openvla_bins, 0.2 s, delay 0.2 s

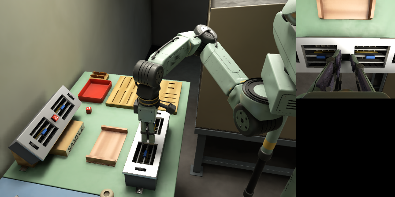R 4 124 880, 1 80 60, 20 -59 78, 24. Base. Camera 706, -2 -80 -61

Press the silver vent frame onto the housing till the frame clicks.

128 128 128 128 128 128 52 128 128 128
